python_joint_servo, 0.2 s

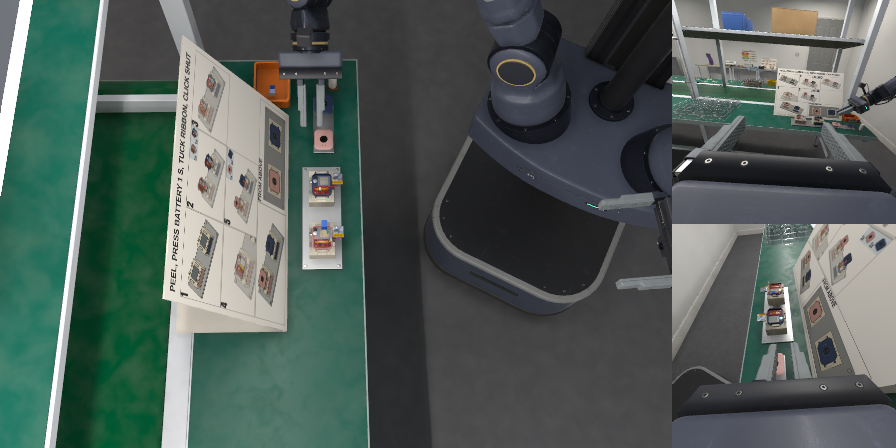R joints 83 12 14 106 50 65 50, 335 -486 79, 72 39 -58, 48 -88 0, 18. L joints -8 -3 -5 139 101 50 35, 378 44 238, 52 -85 -7, -85 -53 -2, 110. Torso joints 343. Base. Camera 827 -190 1134, -30 -15 -94, -46 89 1
right.servo_j([1.444, 0.211, 0.244, 1.842, 0.868, 1.143, 0.876])
right.gripper.move(0.018)
left.servo_j([-0.133, -0.049, -0.096, 2.420, 1.762, 0.871, 0.608])
left.gripper.move(0.110)
torso.move(0.343)
base.move(0.000, 0.000, 0.000)

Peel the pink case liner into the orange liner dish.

right.servo_j([1.376, 0.197, 0.318, 1.902, 0.903, 1.012, 0.926])
left.servo_j([-0.132, -0.047, -0.096, 2.420, 1.763, 0.873, 0.605])
